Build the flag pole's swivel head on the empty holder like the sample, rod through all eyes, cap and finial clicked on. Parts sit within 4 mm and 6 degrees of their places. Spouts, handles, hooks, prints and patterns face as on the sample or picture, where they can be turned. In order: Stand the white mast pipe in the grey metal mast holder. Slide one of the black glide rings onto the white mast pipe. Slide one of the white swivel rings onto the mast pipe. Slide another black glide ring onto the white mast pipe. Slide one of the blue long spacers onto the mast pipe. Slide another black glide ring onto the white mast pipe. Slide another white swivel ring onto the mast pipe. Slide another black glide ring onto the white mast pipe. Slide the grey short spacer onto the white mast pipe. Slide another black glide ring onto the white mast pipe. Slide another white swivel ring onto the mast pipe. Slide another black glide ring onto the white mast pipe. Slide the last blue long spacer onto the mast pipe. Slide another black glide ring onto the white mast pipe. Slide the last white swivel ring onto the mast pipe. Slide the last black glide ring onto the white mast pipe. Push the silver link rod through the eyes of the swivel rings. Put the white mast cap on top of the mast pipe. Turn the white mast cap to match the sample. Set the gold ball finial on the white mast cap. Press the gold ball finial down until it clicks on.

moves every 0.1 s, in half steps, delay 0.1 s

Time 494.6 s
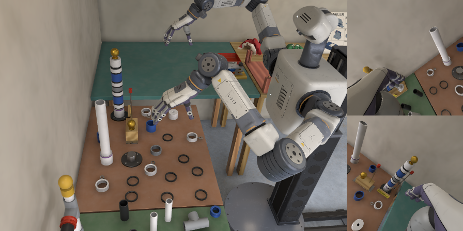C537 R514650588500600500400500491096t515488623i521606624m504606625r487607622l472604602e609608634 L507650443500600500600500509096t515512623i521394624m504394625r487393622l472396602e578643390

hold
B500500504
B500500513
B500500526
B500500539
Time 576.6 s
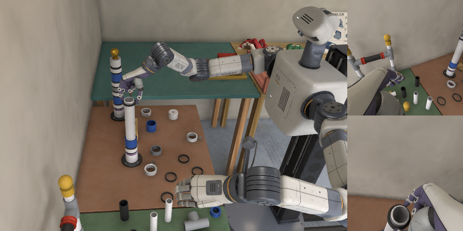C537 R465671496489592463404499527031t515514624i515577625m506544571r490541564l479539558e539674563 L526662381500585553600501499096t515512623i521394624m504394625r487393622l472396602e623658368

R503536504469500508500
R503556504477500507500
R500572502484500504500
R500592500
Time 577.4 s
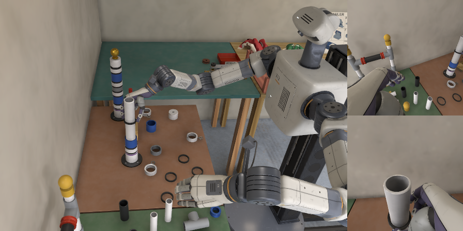C537 R465699497484582445404499527031t515514624i515577625m506544571r490541564l479539558e550697572 L526662381500585553600501499096t515512623i521394624m504394625r487393622l472396602e623658368

R502582500
R502558500
R500534500i500498500
R500516498t500501500i500499500
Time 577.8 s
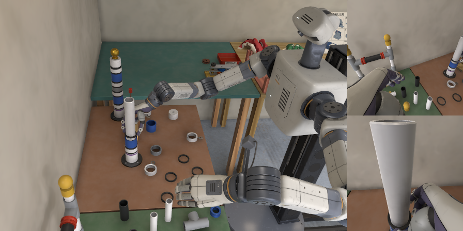C537 R465714497484582445404499527031t515514624i515577625m506544571r490541564l479539558e553703572 L526662381500585553600501499096t515512623i521394624m504394625r487393622l472396602e623658368

Rt500499500i500501500
Rt500496500i500503500
Ri500503500
Rt500498500i500504500
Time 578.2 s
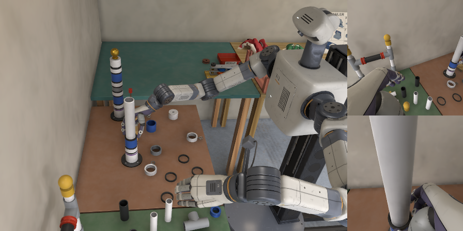C537 R465716496484582445404499527034t515512624i515579625m506544571r490541564l479539558e554703572 L526662381500585553600501499096t515512623i521394624m504394625r487393622l472396602e623658368

Rm500500501r500500501l500500501
Rt500501500m500500502r500500502
Rm500500502l500500501
Rm500500502l500500501
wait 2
R506488511t500497500i500503500r500499501
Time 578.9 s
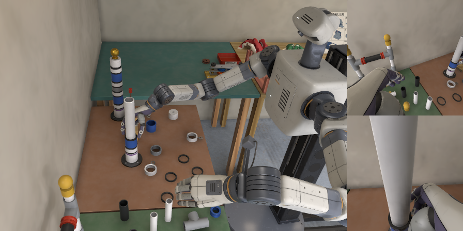C537 R465716496484582445404499527036t515512624i515582625m506544574r490541566l478539559e554703572 L526662381500585553600501499096t515512623i521394624m504394625r487393622l472396602e623658368

R515478522502500500500
R534478532504498499500
R555488535506498499500e517506550
R574508525506496499500
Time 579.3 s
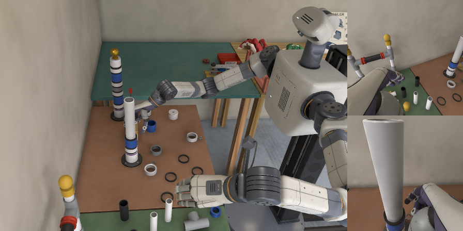C537 R471712502484583447404499527040t515509624i515585625m506544574r490540566l478539559e556704578 L526662381500585553600501499096t515512623i521394624m504394625r487393622l472396602e623658368

R582528507506494497500
R576546480506496497500
R561558454
R539568430502498500500
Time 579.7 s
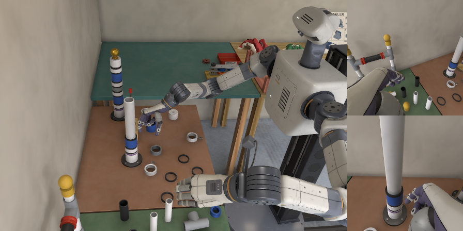C537 R487722498486585449403499524040t515509624i515585625m506544574r490540566l478539559e562710582 L526662381500585553600501499096t515512623i521394624m504394625r487393622l472396602e623658368

R518574421504498499500
R504578421506496497500
R497574430508496497500
R496562450508494499500e495502460
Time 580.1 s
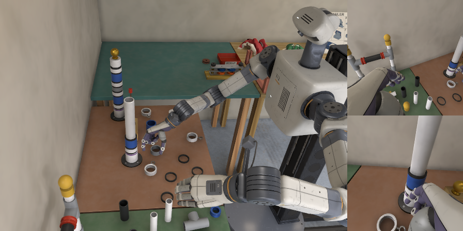C537 R488735485489587452403499522040t515509624i515585625m506544574r490540566l478539559e564715569 L526662381500585553600501499096t515512623i521394624m504394625r487393622l472396602e622658368

R496544470506492499500
R496524488
hold
hold
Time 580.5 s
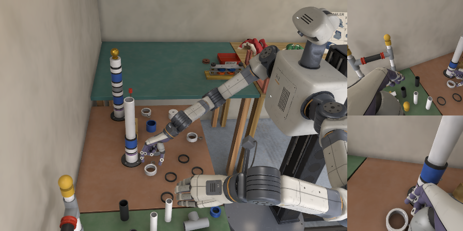C537 R488741481491588454402499519040t515509624i515585625m506544574r490540566l478539559e563714567 L526662381500585553600501499096t515512623i521394624m504394625r487393622l472396602e622658368

hold
R499508496
R499520492
R499530490
R499534494
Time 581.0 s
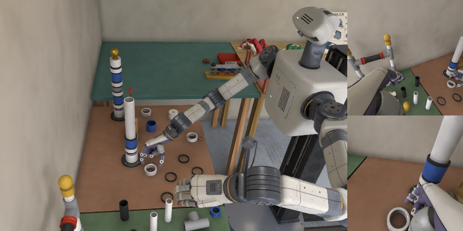C537 R487744479491588454402499519040t515509624i515585625m506544574r490540566l478539559e563715565 L526662381500585553600501499096t515512623i521394624m504394625r487393622l472396602e622658368

R499528496
R500522500
hold
R500504500
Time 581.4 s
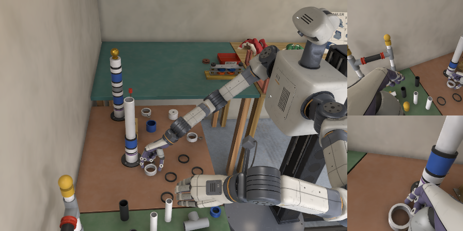C537 R487749479491588454402499519040t515509624i515585625m506544574r490540566l478539559e565716565 L526662381500585553600501499096t515512623i521394624m504394625r487393622l472396602e622658368

hold
Rt500506500i500495500
hold
hold
Rt500504500i500495500
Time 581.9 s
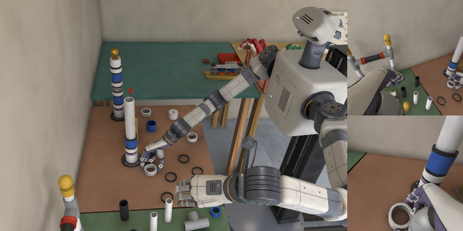C537 R487749479490588454402499519032t514514624i515580626m506544574r490540566l478539559e565716564 L526662381500585553600501499096t515512623i521394624m504394625r487393622l472396602e622658368

Ri500495500
Rt501500500i501499500
Rt501505500i501495500m500500498r500501498l501500499
Rt501507499i501494499m500500497r500500497l501500497
Rt500508499i500492499m500500497
Rt500508499m500500497r500500497
Rm500500497r500500497l500500498
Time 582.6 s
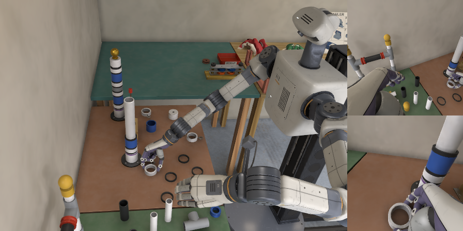C537 R487749479490588454402499519031t515515624i515579625m506544571r490540564l479539557e565716564 L526662381500585553600501499096t515512623i521394624m504394625r487393622l472396602e622658368

Rm500500497l500500498
Rm500500497r500500497l500500498
R500498500m500500497l500501498
R500484500
R500464500502498500500m500501498r499501498l500501498
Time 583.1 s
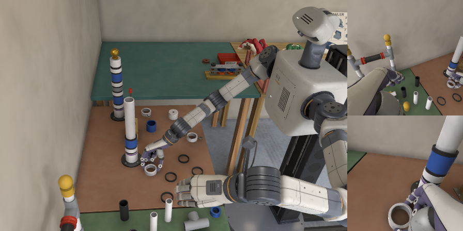C537 R487749479491588454402499519031t515515624i514579625m506544566r491540560l479540554e565716564 L526662381500585553600501499096t515512623i521394624m504394625r487393622l472396602e622658368

R502434498502494500500
R506412497502490500500e471470510
R508394497500488500500m500500499r500502499e467464512
R508390497500486500500e465462509
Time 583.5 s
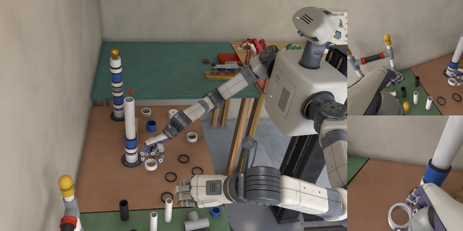C537 R488735479492589455401499514031t515515624i514578625m506545565r490541558l478541552e560711566 L526662381500585553600501499096t515512623i521394624m504394625r487393622l472396602e623658368

R506386499500486500500e465460507
R504386501498486500500e464456505
R499384506498488500500
R495388511498490498500
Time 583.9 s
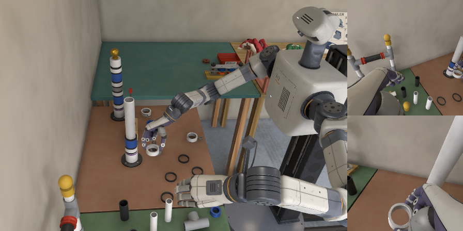C537 R489712479496588453400499505031t515515624i514578625m506545564r490542557l478541552e553703567 L526662381500585553600501499096t515512623i521394624m504394625r487393622l472396602e623658368

R492388513498492498500
R490386513498492500500
R486388516498492500500
R480388519498492500500
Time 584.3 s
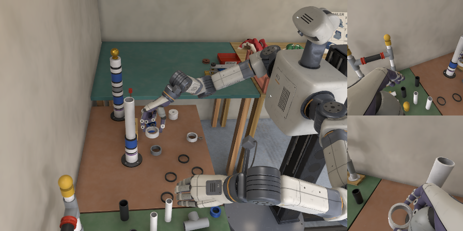C537 R488690481499588452400499499031t515515624i514578625m506545564r490542557l478541552e546692566 L526662381500585553600501499096t515512623i521394624m504394625r487393622l472396602e623658368

R475392521498492500500e467430498
R467398524498494500500
R454408532500494500500
R440422538502494500500
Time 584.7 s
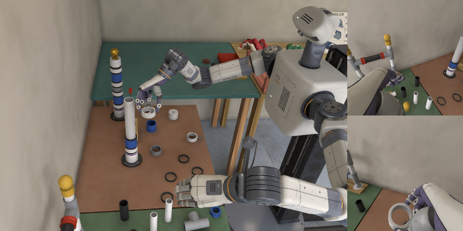C537 R482669486502587451400499494031t515515624i514578625m506545564r490542557l478541552e540678565 L526662381500585553600501499096t515512623i521394624m504394625r487393622l472396602e623658368

R429450542502494500500
R425476542502496502500
R438502532502498502500
R458514522
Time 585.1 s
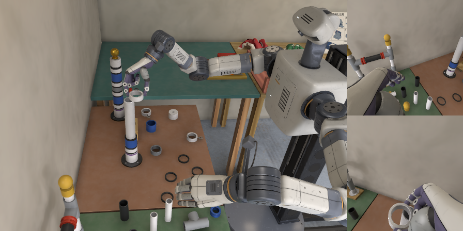C537 R468660494504588453400499490031t515515624i514579625m506545564r490542557l478541552e538669565 L526662381500585553600501499096t515512623i521394624m504394625r487393622l472396602e623658368

R479512511
R493504505500500500500
hold
hold
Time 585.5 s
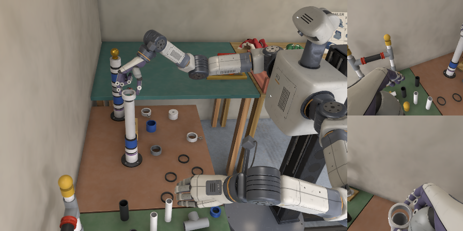C537 R464661496504588453401499490031t515515624i514578625m506545564r490542557l478541552e538669565 L526662381500585553600501499096t515512623i521394624m504394625r487393622l472396602e623658368

hold
R500510498
R500520498
R500524500500502502500
R500520500
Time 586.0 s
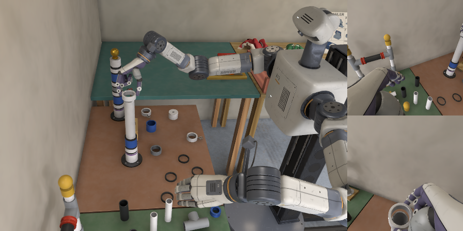C537 R464664496503588453400499490031t515515624i514578625m506545564r490542557l478541552e538671565 L526662381500585553600501499096t515512623i521394624m504394625r487393622l472396602e623658368

R500518500500500500500
R500518500
R500520502496500499500
R500522502490500499500
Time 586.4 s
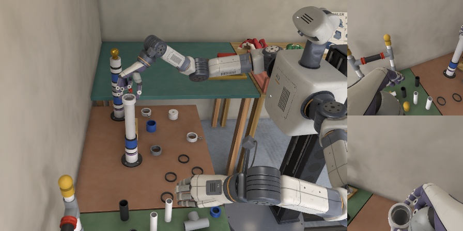C537 R464668496503588453400499491031t515515624i514578625m506545564r490542557l478541552e539674566 L526662381500585553600501499096t515512623i521394624m504394625r487393622l472396602e623658368

R501522504482500498500t499507499i502492499
R499526504475500497500
R501548504475500497500
R500572502482500498500
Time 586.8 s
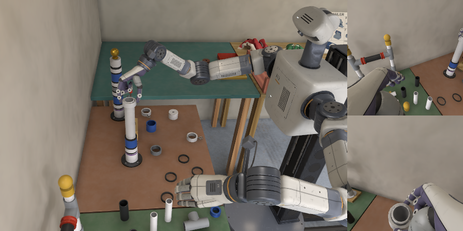C537 R464673496505581442400499491031t513515624i516578625m506545564r490542557l478541552e542682569 L526662381500585553600501499096t515512623i521394624m504394625r487393622l472396602e623658368

R500596502490500499500
R498606500t502508500i500493500e528556516
R500612500
R500610500
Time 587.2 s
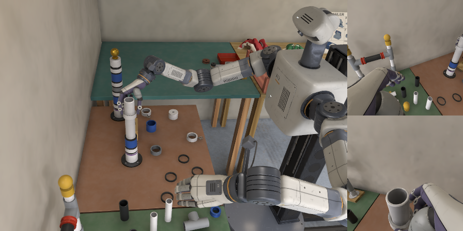C537 R464691496505577437400499491031t514515624i515578625m506545564r490542557l478541552e548694572 L526662381500585553600501499096t515512623i521394624m504394625r487393622l472396602e622658368

R500596500
R500580500
R500556498
R500536498t501506499i500494499
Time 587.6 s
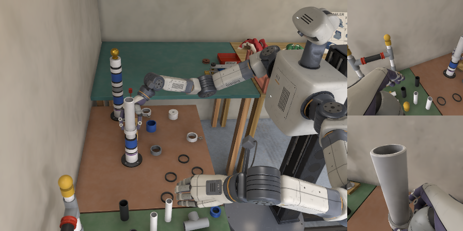C537 R464711496505577437400499491031t514515624i515578626m506545564r490542557l478541552e552701572 L526662381500585553600501499096t515512623i521394624m504394625r487393622l472396602e622658368

R500516500t500502500i500498500
Rt500499500i500501500
Rt499497500i500503500
Rt500496500i501504500
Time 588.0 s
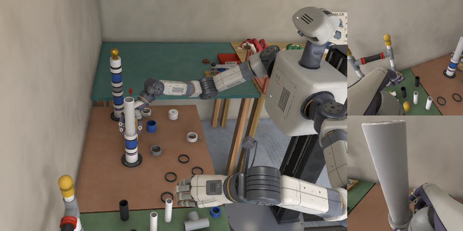C537 R464713496505577437400499491033t515514624i515580626m506545564r490542557l478541552e553702572 L526662381500585553600501499096t515512623i521394624m504394625r487393622l472396602e622658368

hold
Ri500502500m500499504r500499502l500499502
Rm500500506r500498504l500499504
Rm500499507r500497504l500499503
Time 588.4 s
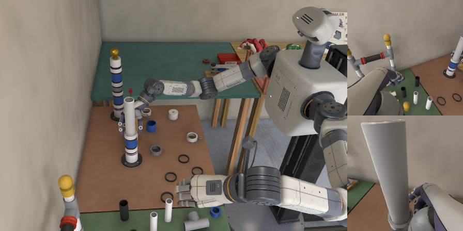C537 R464713496505577437400499491038t514511624i515583626m506544566r490542559l478540553e553702572 L526662381500585553600501499096t515512623i521394624m504394625r487393622l472396602e622658368

Rm500500506r500498504
Rr500499503l500500502
hold
Rm500500501r500500502
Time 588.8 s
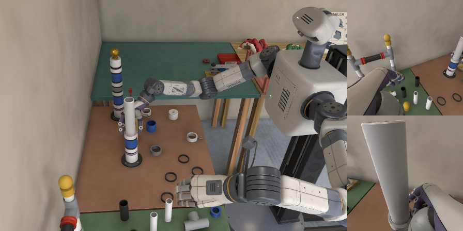C537 R464713496505577437400499491038t515510624i515583626m506544574r490539564l478540557e553702572 L526662381500585553600501499096t515512623i521394624m504394625r487393622l472396602e622658368

Rl501500502
R501494504t500499500i500502500
R502484512r500501501
R508472527504500499500r500501501l500500501
R518462542508502501500
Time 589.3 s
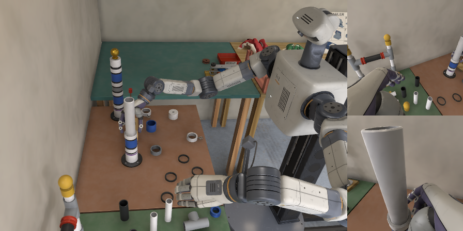C537 R465710499505578438400499491040t515510624i515585626m506544574r490540566l479540559e552701574 L526662381500585553600501499096t515512623i521394624m504394625r487393622l472396602e622658368

R535464550512502500500
R555476547514500500500
R570494529516498500500
R579512502518498502500
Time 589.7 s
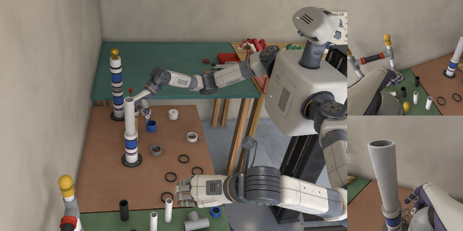C537 R474705508504583445400499492040t515509624i515585626m506544574r490540566l479539559e555702584 L526662381500585553600501499096t515512623i521394624m504394625r487393622l472396602e622658368

R581530471518496502500
R580544449518494502500
R572550436516492500500
R565556427514492500500
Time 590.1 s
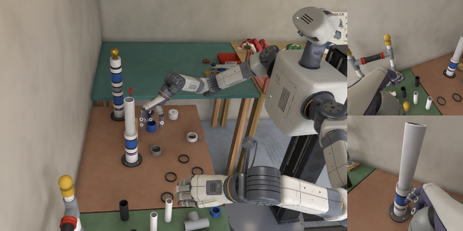C537 R490713500504590456401499488040t515509624i515585626m506544574r490540566l479539559e559707583 L526662381500585553600501499096t515512623i521394624m504394625r487393622l472396602e622658368

R559560424514492502500e507520461
R554562422514494502500
R550564423514496502500
R548568423514500502500
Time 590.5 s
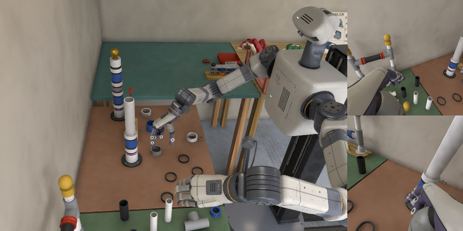C537 R501725485505594465401499484040t515509624i515585626m506544574r490540566l479539559e561711574 L526662381500585553600501499096t515512623i521394624m504394625r487393622l472396602e622658368

R543572430514504502500
R538574437514508502500
R528568454512512500500
R517552474508512501500
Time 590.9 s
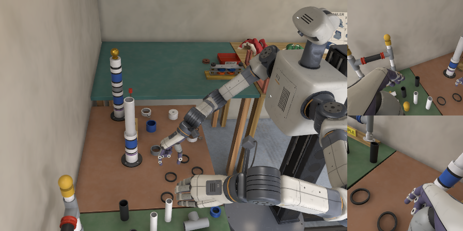C537 R509739473502597474401499489040t515509624i515585626m506544574r490540566l479539559e565716562 L526662381500585553600501499096t515512623i521394624m504394625r487393622l472396602e622658368

R507532489504510501500
hold
R500504500
hold
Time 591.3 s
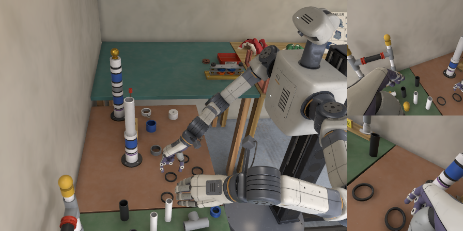C537 R509744471500597476400499493040t515509624i515585626m506544574r490540566l479539559e566718560 L526662381500585553600501499096t515512623i521394624m504394625r487393622l472396602e622658368

hold
R499516496t500502500i500499500
R499530494t500507500i500494500m500500499r500500499l500500499
R499536494t500501500i500499500m499500500r499500500l500499500e504504499
R498530498t500506500i500495500m500500499r500500499
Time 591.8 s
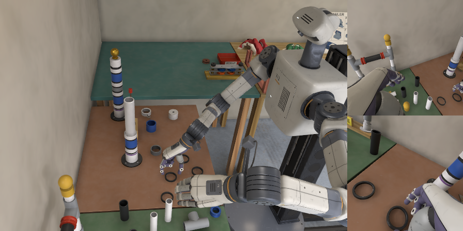C537 R509748471501597476400499493034t515513624i515581626m506544574r490540565l478539559e567718559 L526662381500585553600501499096t515512623i521394624m504394625r487393622l472396602e623658368

R498518500t500498500i500501500m500500501r500500501
hold
hold
Rt500497500
hold
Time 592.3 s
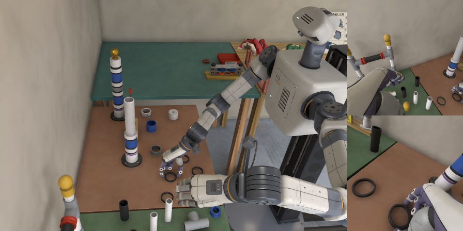C537 R509750471501597476400499493034t515514624i515582626m506544574r490540566l478539559e568719559 L526662381500585553600501499096t515512623i521394624m504394625r487393622l472396602e622658368

Rt500504500i500496500
R502502500
Ri500495500
Rt500504500i500495500
Rt500501500i500498500
